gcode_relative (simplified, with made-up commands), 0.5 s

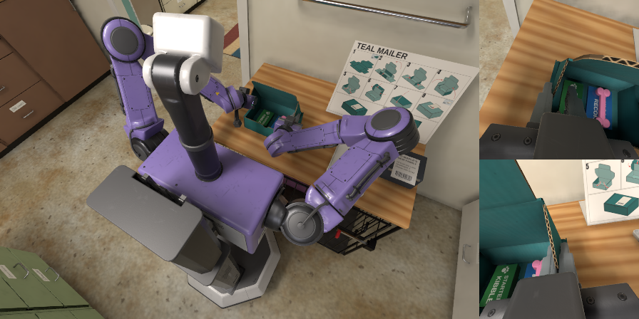R 505 -70 109, 96 3 -29, 4 -100 2, 6. L 484 124 139, 76 2 -65, 6 -100 4, 22. Base. Camera -126 -226 798, 43 31 -85, 50 -86 -7

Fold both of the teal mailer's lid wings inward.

T1 G91 G1 X0.0 Y0.0 Z0.0 A0.0 B0.0 C0.0 S0.3
T2 G91 G1 X10.5 Y32.5 Z54.4 A14.4 B8.9 C-21.9 S22.1
